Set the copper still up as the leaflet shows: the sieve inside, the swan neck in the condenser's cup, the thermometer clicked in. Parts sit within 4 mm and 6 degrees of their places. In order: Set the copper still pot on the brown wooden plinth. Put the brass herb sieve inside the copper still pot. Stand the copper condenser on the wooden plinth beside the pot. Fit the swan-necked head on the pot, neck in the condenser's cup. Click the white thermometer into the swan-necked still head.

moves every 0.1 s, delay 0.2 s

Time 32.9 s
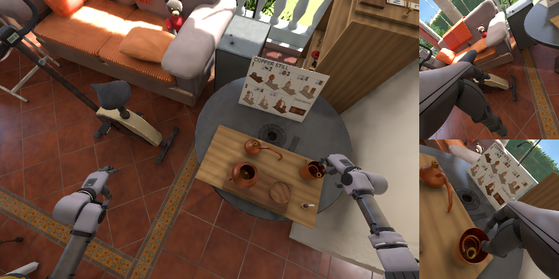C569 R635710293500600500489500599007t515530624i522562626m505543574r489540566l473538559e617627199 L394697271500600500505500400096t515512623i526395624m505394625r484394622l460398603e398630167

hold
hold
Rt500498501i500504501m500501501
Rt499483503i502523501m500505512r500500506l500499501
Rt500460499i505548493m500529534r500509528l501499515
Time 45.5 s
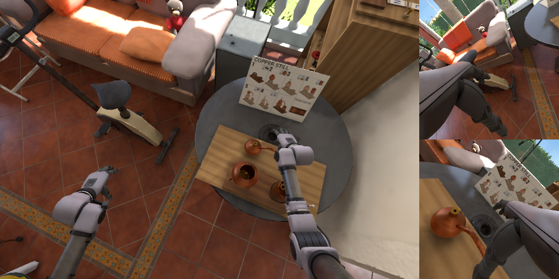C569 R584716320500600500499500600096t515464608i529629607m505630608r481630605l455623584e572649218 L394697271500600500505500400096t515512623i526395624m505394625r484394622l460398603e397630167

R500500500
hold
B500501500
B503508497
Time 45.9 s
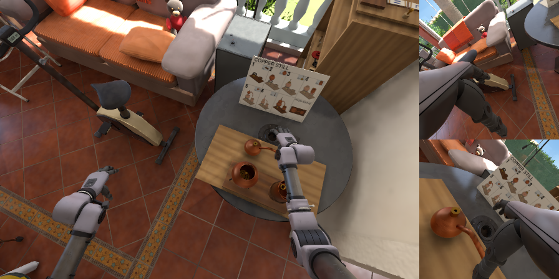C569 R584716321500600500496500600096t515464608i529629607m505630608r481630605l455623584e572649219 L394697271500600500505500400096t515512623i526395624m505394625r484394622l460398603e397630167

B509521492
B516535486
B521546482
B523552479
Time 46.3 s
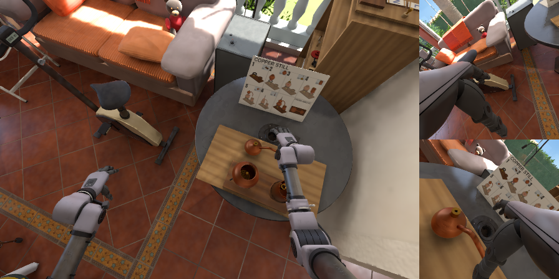C569 R583717324501600500496500600096t515464608i529629607m505630608r481630605l455623584e570649223 L392698275500600500505500400096t515512623i526395624m505394625r484394622l460398603e395631171

B524554479
B522549481
B518540484
B512527489
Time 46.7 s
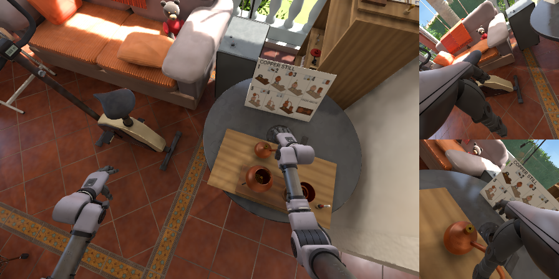C568 R583713328500600500497500600096t515464608i529629607m505630608r481630605l455623584e568646227 L392694281500600500503500400096t515512623i526395624m505394625r484394622l460398603e392627179

B506513494
hold
hold
hold
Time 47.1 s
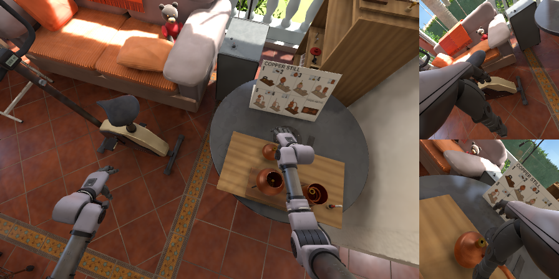C568 R586717327500600500496500600096t515464608i529629607m505630608r481630605l455623584e574649226 L395697278500600500505500400096t515512623i526395624m505394625r484394622l460398603e399631174

hold
hold
hold
R499507500t500504502i500498502m500496503r500496503l500498503
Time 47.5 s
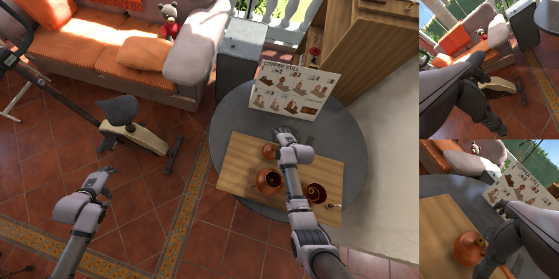C568 R586717327500600500496500600096t515464608i529629607m505630608r481630605l455623584e574649226 L396698278500600500505500400096t515512623i526395624m505394625r484394622l460398603e399631174

R499516500t500506506i499495505m500493506r501493506l501495506
R499527500t500509508i499492507m500490508r501490508l502493508
R499535500t500511507i499490508m500490508r501490508l502491509
R499540500t500512506i499489508m500489507r501489508l502491508
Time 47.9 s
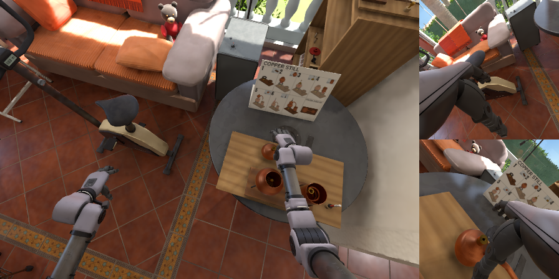C568 R586721327500600500496500600096t515469612i528626611m505625613r482625609l456620588e573649227 L396698278500600500505500400096t515512623i526395624m505394625r484394622l460398603e399631174

R500538500i499489508m500489507r501489507l502490508
R500530500t500505503i499489507m500489506r501489506l502490507
R500520500t500503501i499489506m500489504r501489503l502491506
R500509500t500503502i499489504m500489502r501489502l502492505
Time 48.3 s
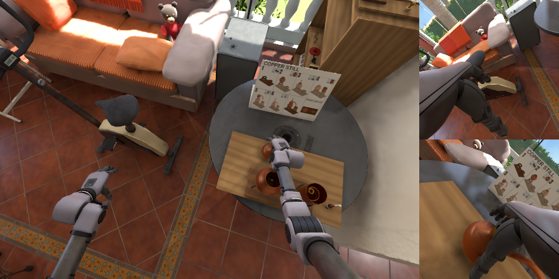C568 R586738327500600500496500600096t515483621i527611622m505610624r484609620l459606600e570647237 L396698278500600500505500400096t515512623i526395624m505394625r484394622l460398603e399631174

Rt500504503i499489502m500489501r501490500l502492504
Rt500505502i500497500m500490500r500495500l501493503
Rt500502501i501505499m500495500r500495500l501494503
Rt500505502m500501500r500498500l500499501
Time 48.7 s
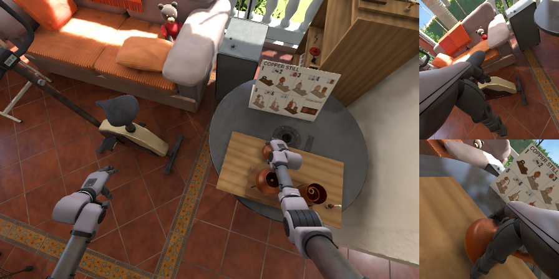C568 R586741327500600500496500600096t515484622i525597627m505597626r485597622l462596606e569646239 L396698278500600500505500400096t515512623i526395624m505394625r484394622l460398603e399631174

Rt500520505i500495501m500497500l500499501
Rt500535506i499486503m500491500
Rt501546503i499479503m500486499
Ri499480503m500486499
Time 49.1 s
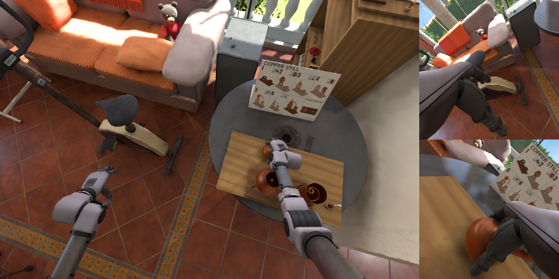C568 R586741327500600500496500600093t515489623i525599626m505596625r485595621l462593608e569646239 L396698278500600500505500400096t515512623i526395624m505394625r484394622l460398603e399631174

Rt501545502i499480502m500484499r500499500
Ri499479502
Rt502543502i499479502
R500499502
R500494501
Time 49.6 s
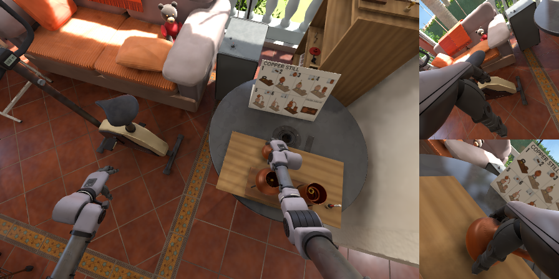C568 R586741327500600499496501600091t515491624i525598627m505596625r485594621l462593608e569646239 L396698278500600500505500400096t515512623i526395624m505394625r484394622l460398603e399631174

R500487500
R499476497
R498465493
R496458488
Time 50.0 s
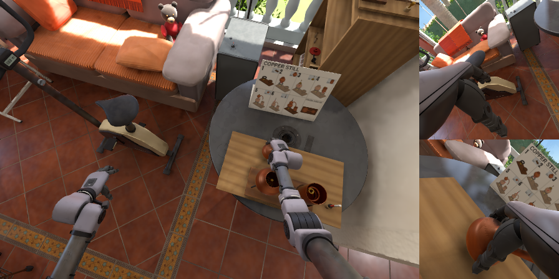C568 R586738327500600500496500600091t514491624i525598626m505597625r485594621l462593608e570647237 L396697278500600500505500400096t515512623i526395624m505394625r484394622l460398603e399631174

R495454485
R495452482
R495451480
R494452480
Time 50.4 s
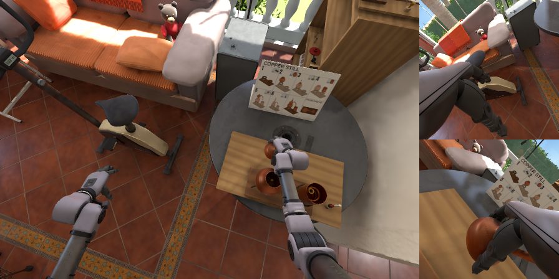C568 R584720321501600500496500600091t514492624i525598626m505597625r485594621l462593608e573651218 L396697278500600500505500400096t515512623i526395624m505394625r484394622l460398603e399631174

R493452480t504541502m500482499r500499500
R493453478499500500500
R492454475
R490460470
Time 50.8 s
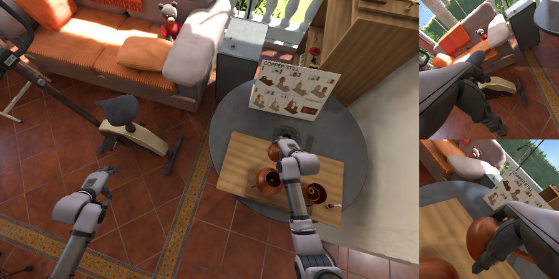C568 R581700312501600501496499600091t515491624i525598626m505597625r485594621l462593608e576650206 L396697278500600500505500400096t515512623i526395624m505394625r484394622l460398603e399631174

R489465465
R487477459
R486489455
R486501459
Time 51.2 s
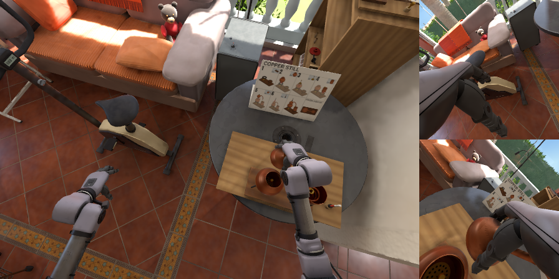C568 R577685301501600500496500600091t515491624i525598626m505597625r485594621l462593608e576649197 L396697278500600500505500400096t515512623i526395624m505394625r484394622l460398603e399631174

R490509468
R494512482
R498511491
R499507498499500500500t503540502i499479502
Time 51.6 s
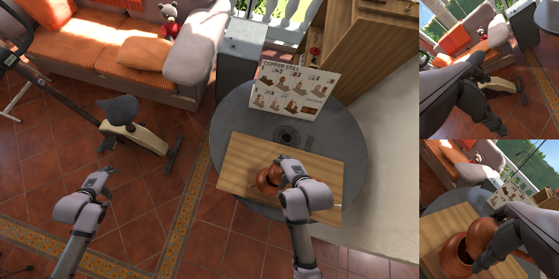C568 R572685283501600500496500600091t515491624i525598626m505597625r485594621l462593608e569645179 L396697278500600500505500400096t515512623i526395624m505394625r484394622l460398603e399631174

hold
hold
hold
R500500501499500498500
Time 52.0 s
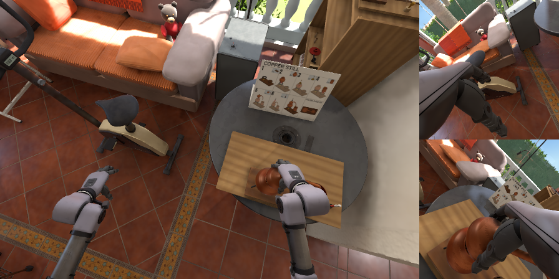C568 R571688282501600499496501600091t516491624i525598626m505597625r485594621l462593608e568645178 L396697278500600500505500400096t515512623i526395624m505394625r484394622l460398603e399631174

R499502502499501497500
R498504502499501497500t502539502
R499506501499501497500
R500508501
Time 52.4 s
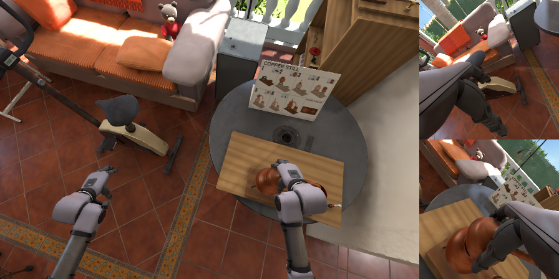C568 R571689283504600498497502600091t516491624i525598626m505597625r485593621l462593608e564646179 L395697278500600500505500400096t515512623i526395624m505394625r484394622l460398603e399631174

R500509501
R501508500
R501507500
R500504500
